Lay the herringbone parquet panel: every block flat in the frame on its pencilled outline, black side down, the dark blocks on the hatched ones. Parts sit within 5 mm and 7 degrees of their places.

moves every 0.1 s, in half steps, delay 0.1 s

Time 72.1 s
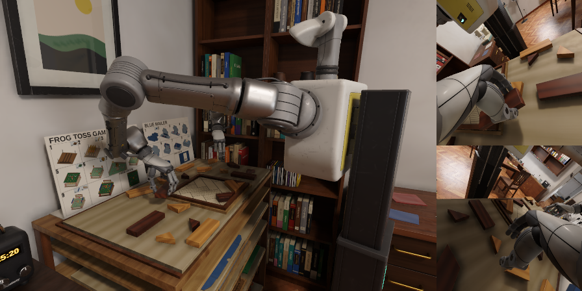C513 R506587571501600496507496400053t513516634i526586636m507586635r489543571e578508576 L455593460503600500403503523039t514478634i525423635m507422636r488453560e446494406

L611498561500584500500t501478495
L611498561500584498500t501478495
L609496561500582498500t501478495
L597496551500572500500t501478495e550498625
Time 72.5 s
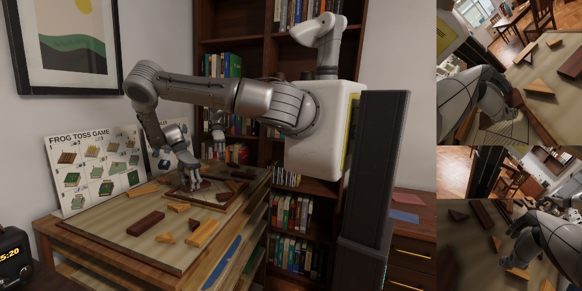C513 R506587571501600496507496400053t513516634i526586636m507586635r489543571e579508576 L478593473502600497436504577039t514478634i525423635m507422636r488453560e453493434

L575498539500556500500t501478495e545494595
L546498521500536500500t501478495
L520498506t500478495
L504498498500502498500t500478495m500512496
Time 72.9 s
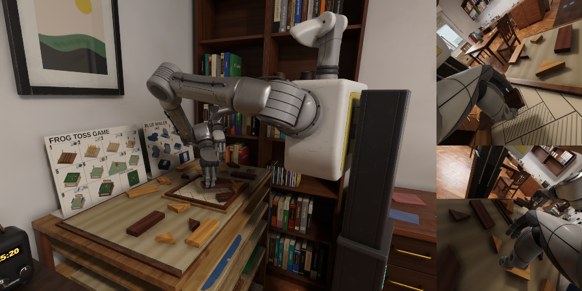C513 R507588571500600496507496400053t513516634i526586636m507586635r489543571e578507576 L492593481501600496468504595039t514478634i525423635m507422636r488453560e460492448

Lt500478495
Lt500478495
Lt500478495
Lt500478495
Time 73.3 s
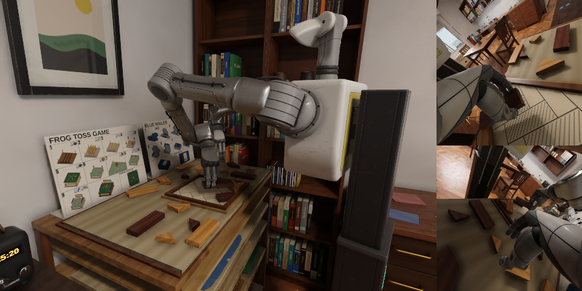C513 R506587571501600496507496400053t513516634i526586636m507586635r489543571e579507576 L492593481501600496468504595039t514478634i525423635m507422636r488453560e460492448

L500498496t500478495
Lt500478495
Lt500478495
Lt500478495
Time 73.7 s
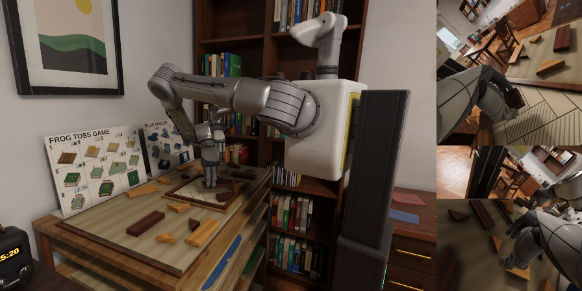C513 R506587571501600496507496400053t513516634i526586636m507586635r489543571e579507576 L492593480501600496467504594039t514478634i525423635m507422636r488453560e460492448

L500498498t500478495
L500502498t500478495
L500514496t500478495
L500526494t500478495
L500532496t500478495
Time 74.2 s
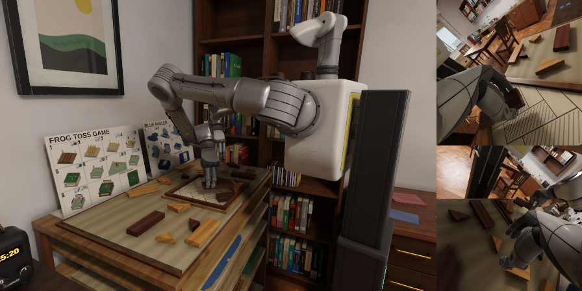C513 R506587571501600496507496400053t513516634i526586636m507586635r489543571e579507576 L492595480501600496467504594039t514478634i525423635m507422636r488453560e460494448

L502530498t500478495
L504524498t500478495
L504520496502500500500t500478495
L506512494t500478495
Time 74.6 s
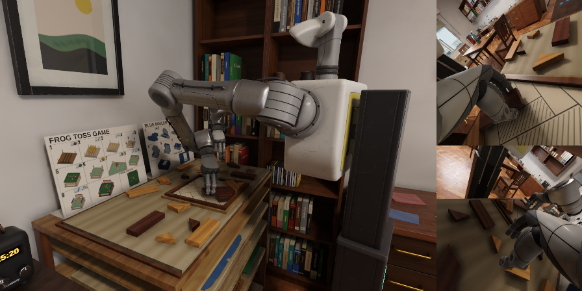C513 R506588571501600496507496400053t513516634i526586636m507586635r489543571e579507576 L492602480502600496467504594039t514478634i525423635m507422636r488453560e460499449

L508506494t500478495
L508502494t499478495
L508500496t499478495
L504500496t499478495
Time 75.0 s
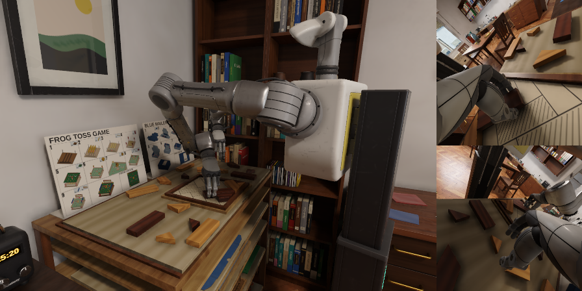C513 R506587571501600496507496400053t513516634i526586636m507586635r489543571e579507576 L493603479502600497467504594039t514478634i525423635m507422635r488453560e460500449

Lt499477495
Lt499477495
Lt499477494
Lt499477494
Lt499477494
Lt499477494
Lt499477494
Lt499488498i500505499m500506498
Lt500501500i500501500m500501500
Li500499500m500499500
hold
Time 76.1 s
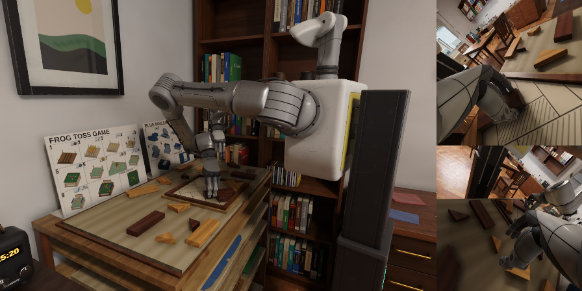C513 R506587571501600496507496400053t513516634i526586636m507586635r489543571e579507576 L493604479502600497467504594042t514480634i526422635m507422635r488453560e460500449

Lt500499500i500499500m500499500
L502500498t500501500i500498500m500499500
Lt499504500i500495500m500495500
Lt499506500i500494500m500493500r500502505
Lt499504500i500495500m500495500r500501505
Lt500501500r501501506
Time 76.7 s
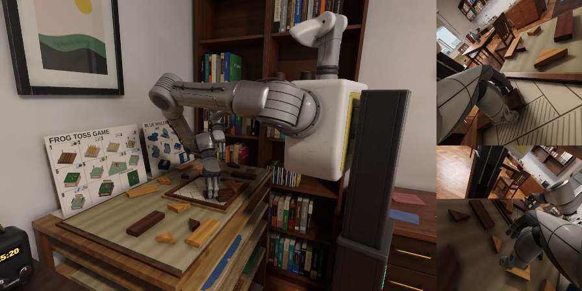C513 R506587571501600496507496400053t513516634i526586636m507586635r489543571e579507576 L494604479502600497467504594054t513485634i526416635m507415636r488455564e460500449

Lt500499500r501501506
hold
L500492498r500502504
L500480498
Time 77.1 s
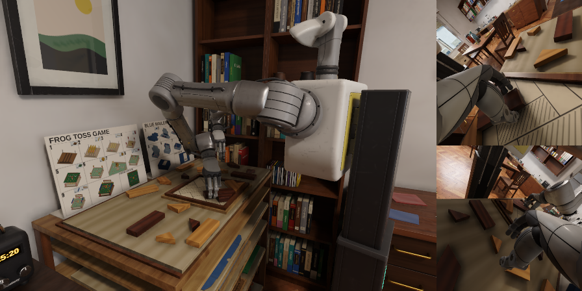C513 R506587571501600496507496400053t513516634i526586636m507586635r489543571e579507576 L493604479502600497467504594054t513484634i526415635m507415636r489456569e460500449

L502470498
L502462498
L502458484500494500500
L503458460500484500500
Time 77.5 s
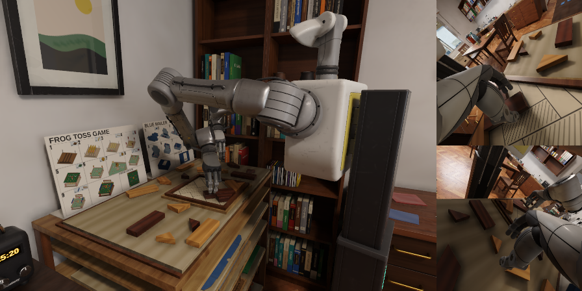C513 R506587571501600496507496400053t513516634i526586636m507586635r489543571e579507576 L494597479501600497467503594054t513484634i526415635m507415636r489457571e459496448

L505466432500470500500
L507484402500458500500e465480410
L508496384500450500500
L510500380498448498500
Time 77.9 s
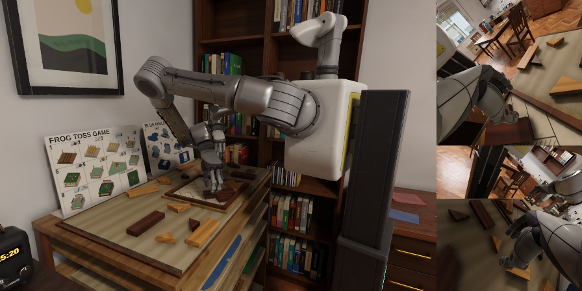C513 R506587571501600496507496400053t513516634i526586636m507586635r489543571e578507576 L495591463501600498445503583054t513484634i526415635m507415636r489457571e453489434

L510500380498448498500
L510500382500448498500e482506346
L511500394500452498500e492514346
L509498418498464498500e502520380
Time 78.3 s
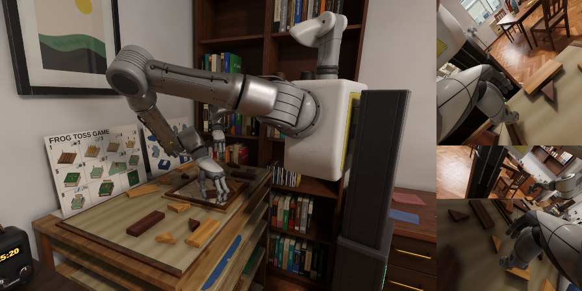C513 R506587571501600496507496400053t513516634i526586636m507586635r489543571e578508576 L497591436503600499415503553054t513484634i526415635m507415636r489457571e447488395

L505498448498478500500e505512422
L504500480498490500500e502510468
hold
hold
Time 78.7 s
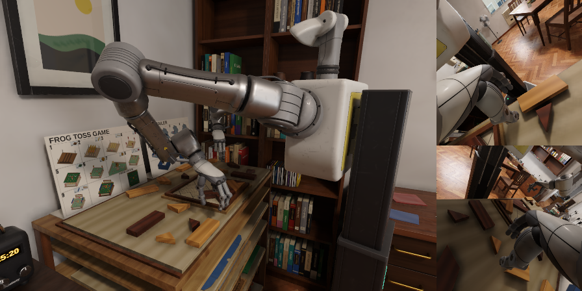C513 R506587571501600496507496400053t513516634i526586636m507586635r489543571e578508576 L497591429503600499410503544054t513484634i526415635m507415636r489457571e448490384

L502498500
L500506490
L496522474
L494532468
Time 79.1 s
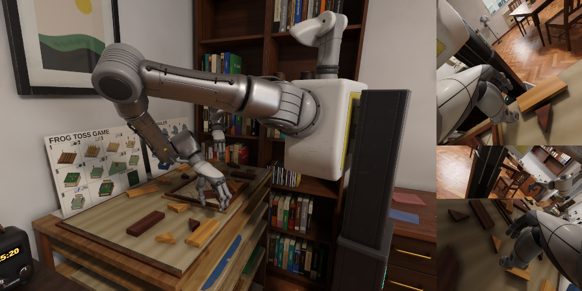C513 R506587571501600496507496400053t513516634i526586636m507586635r489543571e578507576 L497593428503600498410504544054t513484634i526415635m507415636r489457571e448490383

L496536474
L498534486e496532492
L500534494e496540498
L502530498
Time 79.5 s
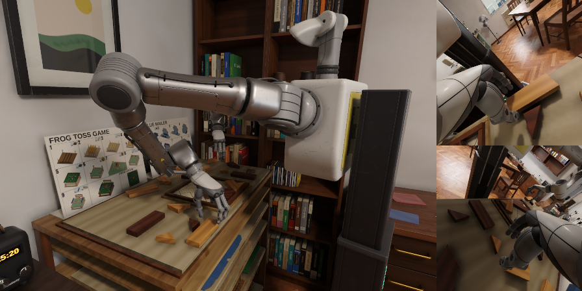C513 R506587571501600496507496400053t513516634i526586636m507586635r489543571e578507576 L496601423504600498410504544054t513484634i526415635m507415636r489457571e448496380

L502522500
L502512500
hold
hold
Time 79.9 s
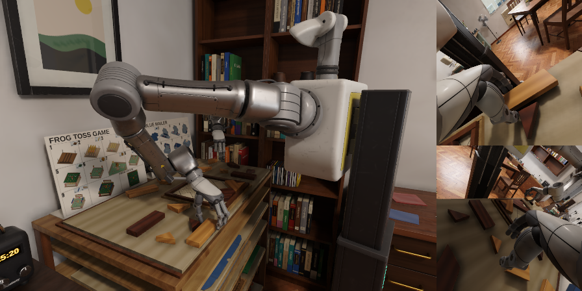C513 R506587571501600496507496400053t513516634i526586636m507586635r489543571e578508576 L496605423503600498410504544054t513484634i526415635m507415636r489457571e447500381

hold
Lt501496500i500504500m500504500
Lt501495500i500505500m500505500
Lt501495500i500505500m500505500
Lt501496500i500505500m500505500
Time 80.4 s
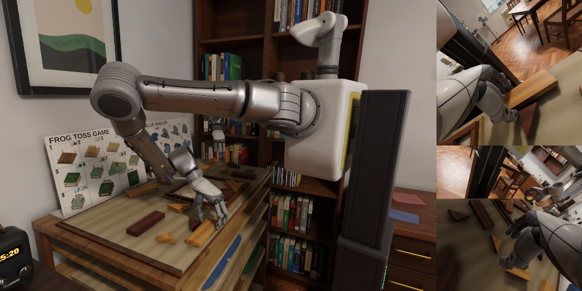C513 R506587571501600496507496400053t513516634i526586636m507586635r489543571e578508576 L496605423503600498410504544045t514480634i526419635m507419636r489457571e447500381

Lt501496500i500505500m500506500
Lt500501500i500502500m500506500
Lt500492499i499503500m500503499r500500499
Lt501482496i499506498m499506497r500500497
Lt502474494i499510497m499508496
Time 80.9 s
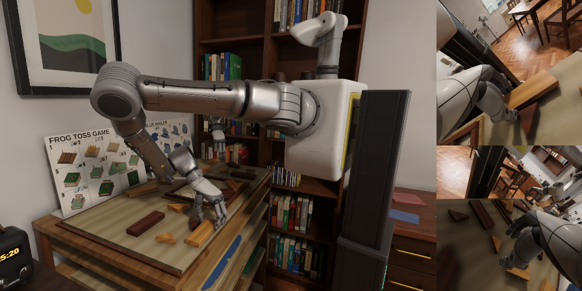C513 R506587571501600496507496400053t513516634i526586636m507586635r489543571e578508576 L496605423503600498410504544041t514480634i525422636m507422636r489457571e447500381

Lt502477494m499510496r500500497
L504492498t502477495i499513498m500512497r500500497
L504480498t502478495r500500497
L502468500t501477495r500500497
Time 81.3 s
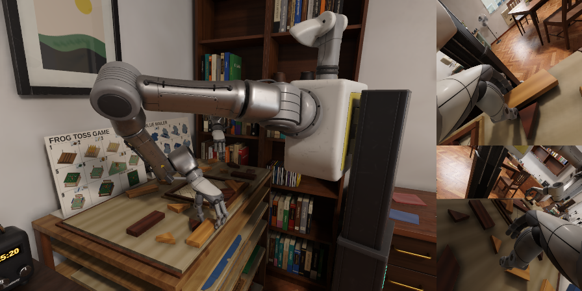C513 R506587571501600496507496400053t513516634i526586636m507586635r489543571e578508576 L496604423503600498410504544039t514477634i526422635m507422635r489457566e447499380

L502460500t501477494i499512497r500499497
L502456514500498500500t502477494r500499497
L505456540500492500500t502476494
L505466572500484500500t502476494r500499498
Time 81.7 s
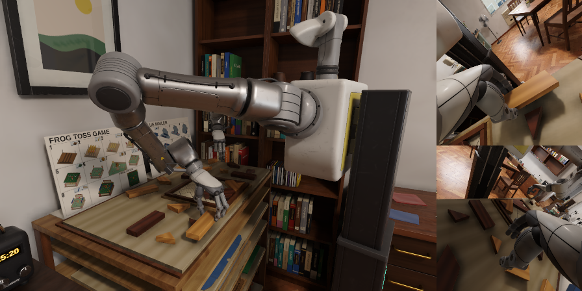C513 R506587571501600496507496400053t513516634i526586636m507586635r489543571e578508576 L496596425503600499410503543039t514478634i526423635m507423635r489456563e448494379

L507484602500476500500t501476494
L508496620500470500500t501477494r500499499e487512586
L508498624500470500500t501477494r500498499
L510498624502470502500t501476494
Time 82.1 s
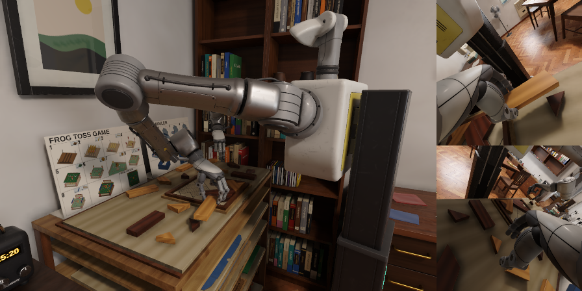C513 R506587571501600496507496400053t513516634i526586636m507586635r489543571e578508576 L497593444504600499404504528039t514478634i526423635m507423635r489455561e446496391

L512500624502470502500t501476494
L510500624502470500500t501477494
L508498624502468500500t501477494
L508498624502468500500t501477494
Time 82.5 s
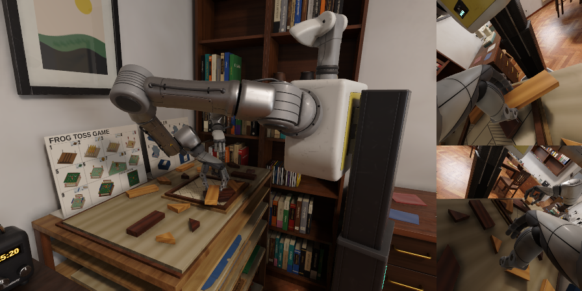C513 R506587571501600496507496400053t513516634i526586636m507586635r489543571e578507576 L499593471504600499400504506039t514478634i526423635m507423635r489453560e446499410

L508498624504470502500t501476494
L508500622504470502500t501476495
L510498622502470500500t501477495
L507498610502472500500t501476494
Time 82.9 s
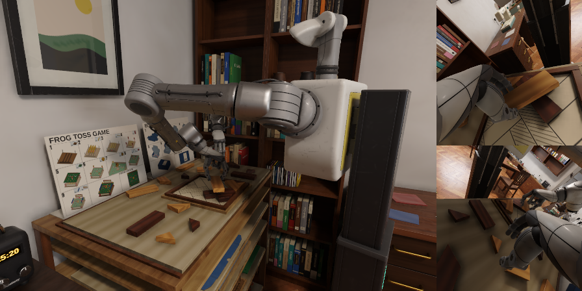C513 R506587571501600496507496400053t513516634i526586636m507586635r489543571e578507576 L500593501504600500402504481039t514478634i526423635m507423635r489453560e450504431

L505498586502478502500t501476494
L503498552504486502500t501476494
L502498520t501476494
Lt501476494
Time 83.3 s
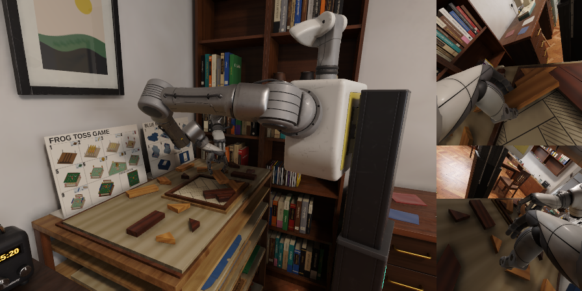C513 R506588571501600496507496400053t513516634i526586636m507586635r489543571e579507576 L501593517504600500405503468039t514478634i526423635m507423635r489453560e453505438

Lt501476494
Lt501476494
Lt501476494
L500502498t501476494
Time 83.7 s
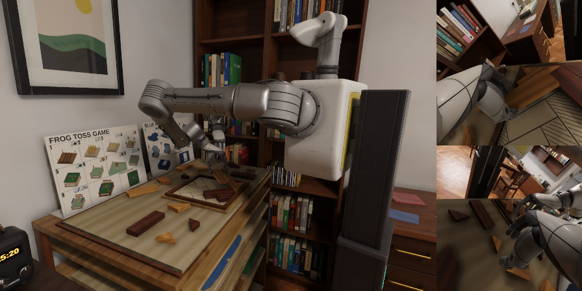C513 R506587571501600496507496400053t513516634i526586636m507586635r489543571e579507576 L501593518503600501405504468039t514478634i526423635m507423635r489453560e453506438

L502514498t501476494
L504526498t501476494
L504530498t501476494
L502530496t501476494
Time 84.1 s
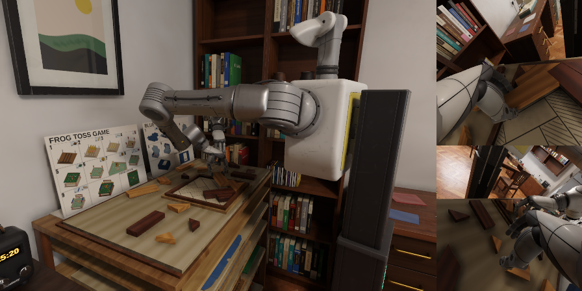C513 R506587571501600496507496400053t513516634i526586636m507586635r489543571e579507576 L502598518503600501405504468039t514478634i526423635m507423635r489453560e454509439

L502520496t501476494
L504510498t501476494
L508504498t501476494
L510502496t501476494
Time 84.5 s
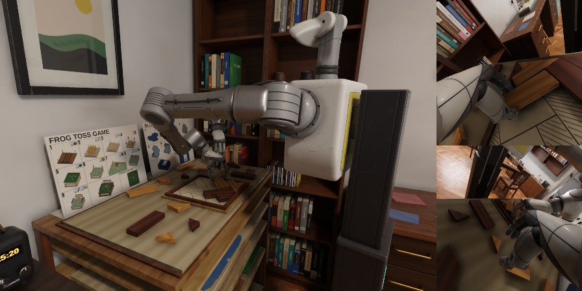C513 R506587571501600496507496400053t513516634i526586636m507586635r489543571e579507576 L502601518503600501405504468039t514478634i526423635m507423635r489453560e454512440

L510502496t501476494
L508500498t501476494
L504500498t501476494
Lt501476494
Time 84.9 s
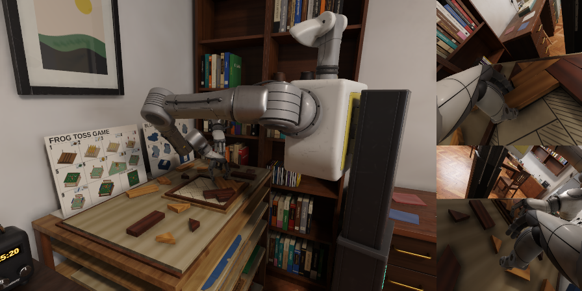C513 R506587571501600496507496400053t513516634i526586636m507586635r489543571e579507576 L504602518503600501405504468039t514478634i526423635m507423635r489453560e454512440

Lt501476494
Lt501476494
Lt501476494
Lt501476494
Lt501482496i499508498m499508497
Lt500494499i500503499m500503499
Lt500501500i500499500m500499500
hold
Li500499500m500499500
Lt500501500i500499500m500499500
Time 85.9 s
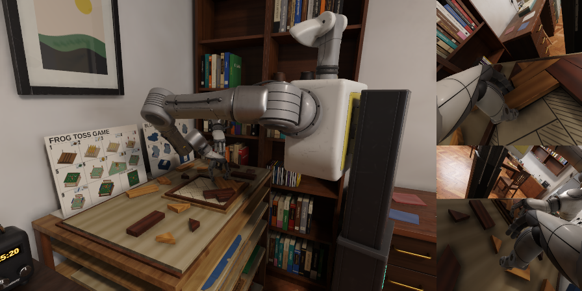C513 R506587571501600496507496400053t513516634i526586636m507586635r489543571e579507576 L504602518503600501405504468043t514480634i526421635m507421635r489453560e454512440

Lt500502500i500497500m500497500
Lt499506500i500494500m500493500r500501503
Lt499504500m500494500r500501505
Lr500501506
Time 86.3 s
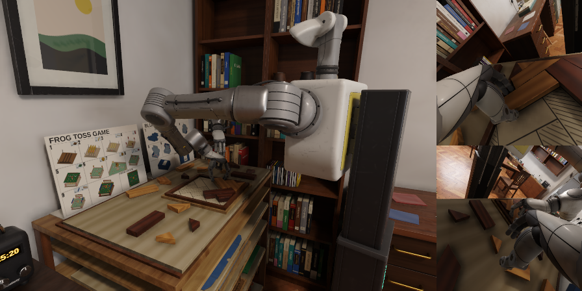C513 R506587571501600496507496400053t513516634i526586636m507586635r489543571e579507576 L504602518503600501405504468051t513484634i526417635m507416635r489454562e454512440

R500498498500502500500 L502496496r500501506
R488498504500514500500 L502486496t500499500r500501505
R472498512500528500500 L502476498r500502504
R454498521500544502500 L500466498
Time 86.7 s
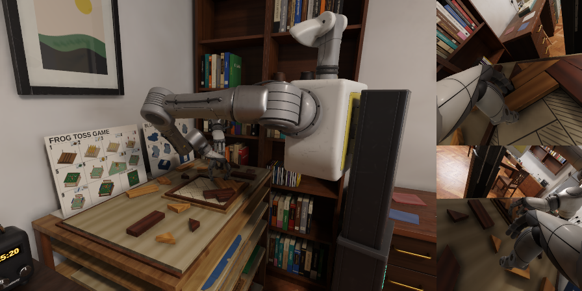C513 R505588572501600496502496400053t513516634i526586636m507586635r489543571e578508576 L504601518503600501405504468054t513485634i526415635m507414635r489455569e454511440

R440498527500558502500 L502460502500498500500
R434496531500564502500 L514464522500486500500r500500501
R434498529502564500500e474500488 L527472546500470500500
R448498525502552502500e478496490 L541484573500452500500
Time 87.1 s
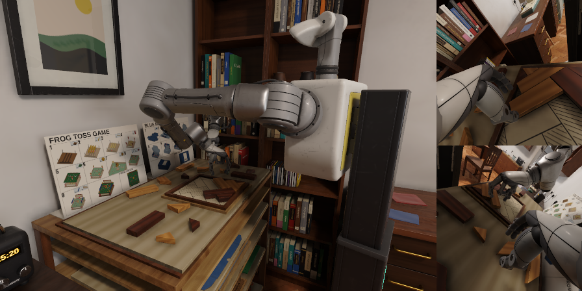C513 R493587577499600496464496407053t513516634i526586636m507586635r489543571e576510574 L505594520503600501407504464053t513484634i526415635m507414635r489457571e454506440

R464496518502538502500e484500492 L553492595500438500500e545466575
R482496508500520502500e488504496 L561496607500430500500
L559496605502432502500
L549500583504444502500
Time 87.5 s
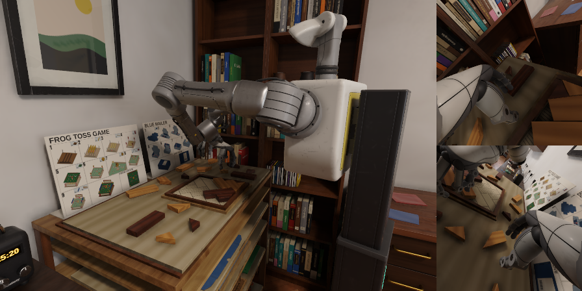C513 R484587582498600496439496421053t513516634i526586636m507586635r489543571e573508573 L515591539503600501430503428053t513484634i526415635m507414635r489456571e464497455

L533500560504460502500
L516500530504478500500
R498498494502500500500
L500498496502498500500
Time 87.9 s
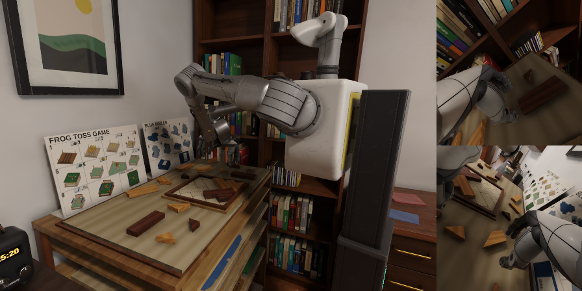C513 R484587582498600497439496421053t513516634i526586636m507586635r489543571e573508573 L523592553502600503456503410053t513484634i526415635m507414635r489456572e477489469

hold
L506502496
L520514488
L532528480
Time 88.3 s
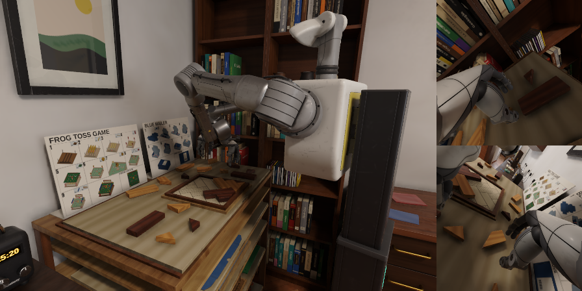C513 R484588582498600497439496421053t513516634i526586636m507586635r489543571e573508573 L523593553502600503456504410053t513484634i526415635m507414635r489456572e478489470

L530534480500498500500
L522534482
L512534488
L504532496
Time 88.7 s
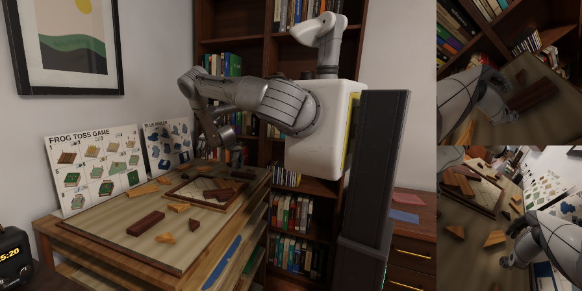C513 R484588582498600497439496421053t513516634i526586636m507586635r489543571e573508573 L529599549502600503457503410053t513484634i526415635m507414635r489456572e480492472

L500526498
L500518496
L500508498
hold
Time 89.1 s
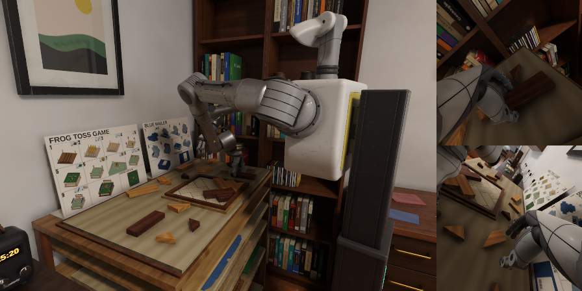C513 R484588582498600497439496421053t513516634i526586636m507586635r489543571e573508573 L529606549502600503457503410053t513484634i526415635m507414635r489456572e480497473

hold
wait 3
L500496496
hold
hold
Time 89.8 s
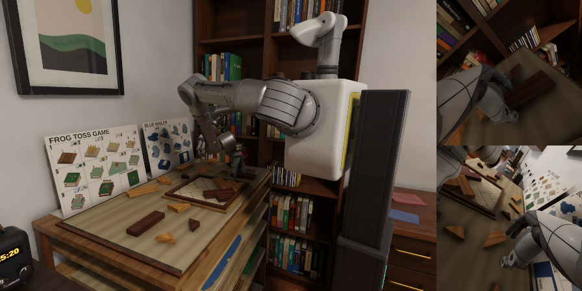C513 R484588582498600497439496421053t513516634i526586636m507586635r489543571e573508573 L529606549502600503457503410053t513484634i526415635m507414635r489456572e480497472

L500498496
hold
Lt500498500i499502500m499502500
Lt501495500i499505500m499505500
Li500505500m500505500
Lt501495500i500505500m500505500
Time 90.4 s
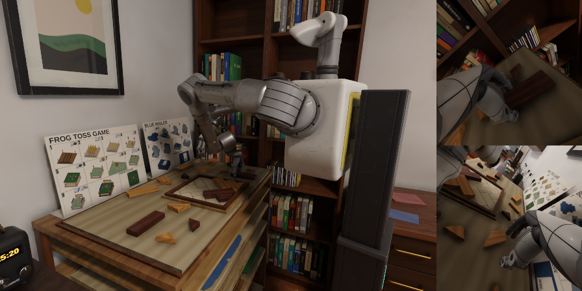C513 R484588582498600497439496421053t513516634i526586636m507586635r489543571e573508573 L529606549502600503457503410046t514480634i525419635m507418635r489456572e480497472

Lt501496500i500505500m500505500
Lt500500499i500501500m500505500
Lt500497499i500501499m500502499
Lt501487498i499505499m500504498r500500498
Lt502478495i499510498m500508497r500500497
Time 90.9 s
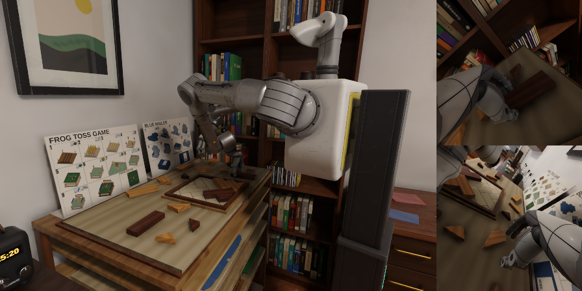C513 R484588582498600497439496421053t513516634i526586636m507586635r489543571e573508573 L529606549502600503457503410042t514480634i526421635m507422635r489456571e480497472

Lt502476495i499511498m500510497r500500497
L500496498t502477495i499512498m499511497r500500497
L500484498t501478495r500500497
L502472496t501478495r500500497
